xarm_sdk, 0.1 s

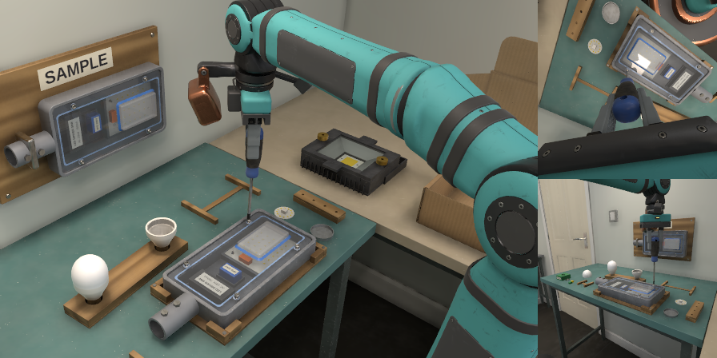R 533 23 217, 0 0 -100, -92 40 0, 31. Camera -263 468 751, 71 -43 -55, -49 -87 5
arm.set_servo_cartesian([532.9, 23.1, 216.7, -179.8, 0.1, -113.3])
arm.set_gripper_position(242)

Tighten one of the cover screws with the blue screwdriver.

arm.set_servo_cartesian([533.7, 22.7, 216.1, -179.9, 0.1, -76.3])
arm.set_gripper_position(169)
